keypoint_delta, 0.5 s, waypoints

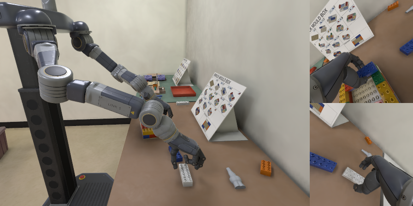R 96 414 531, 0 100 0, 100 0 4, 57, tips 15 11 124, 23 83 125, 6 83 125, -10 41 66, -21 39 59. L 30 396 863, 0 100 -1, -99 0 -14, 27, tips 15 -25 124, 24 -67 126, 6 -67 125, -10 -43 56, -22 -42 50. Base. Camera 465, -1 32 95, 100 3 0

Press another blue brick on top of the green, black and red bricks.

R500528500528500503473500499t500519498i500484499m500484499r500500499l500500499 L500495501489499498509499501t500506500i499494500m500495500r500501500l500500500 B500500500
